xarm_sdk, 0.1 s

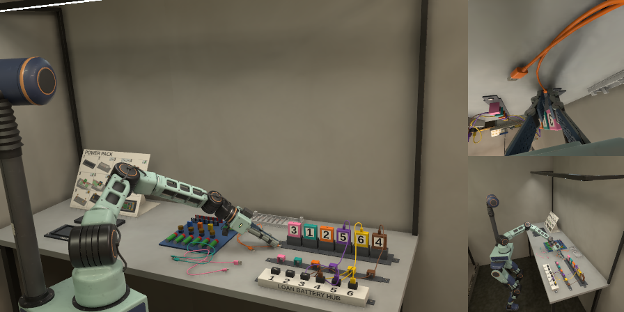R 745 -50 872, 52 -59 -62, 75 66 0, 9. Base. Camera -566 -1004 1644, 73 63 -26, 64 -77 -6
arm.set_servo_cartesian([744.8, -50.3, 872.1, 179.8, 51.7, 131.0])
arm.set_gripper_position(58)
base.move(0.0, 0.0, 0.0)

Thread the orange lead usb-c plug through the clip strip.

arm.set_servo_cartesian([744.9, -48.9, 886.7, 179.6, 51.6, 130.9])
arm.set_gripper_position(0)
base.move(0.0, -0.2, 0.0)
